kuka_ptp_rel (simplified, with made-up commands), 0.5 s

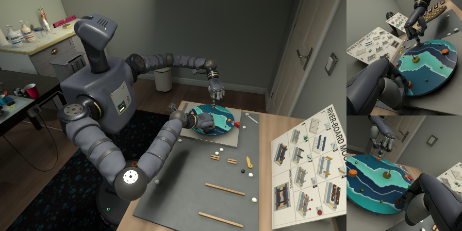R joints 78 29 -87 114 40 -48 55, 504 75 78, 17 29 -94, 66 67 33, 0, tips 21 44 80, 17 49 125, 6 44 75, -10 40 66, -23 39 60. L joints 34 70 -30 102 115 -58 -48, 506 283 78, 11 -30 -95, -47 82 -32, 0, tips 21 -44 81, 17 -51 125, 6 -43 75, -10 -40 67, -22 -39 59. Torso joints 641. Base. Camera 609 -623 742, -28 72 -64, 95 32 -5

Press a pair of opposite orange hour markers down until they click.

R: PTP_REL {A1 -0.07, A2 -1.05, A3 0.11, A4 -0.97, A5 -0.27, A6 -0.25, A7 -0.01}
R: SET_index({index_x 0.1, index_y -0.2, index_z 0.1})
L: PTP_REL {A1 0.36, A2 -0.58, A3 -0.33, A4 0.38, A5 -0.84, A6 0.25, A7 0.90}
L: SET_index({index_x 0.0, index_y 0.9, index_z -0.2})
